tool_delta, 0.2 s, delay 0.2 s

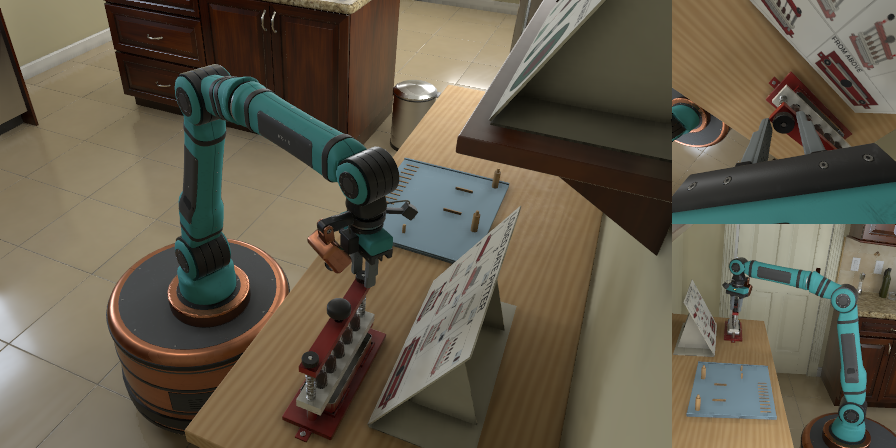R 59 769 850, 0 100 0, 52 0 -86, 35. Base. Camera 948, 1 61 80, 100 -1 0

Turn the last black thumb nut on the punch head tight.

R500500500500500390500 B500500500
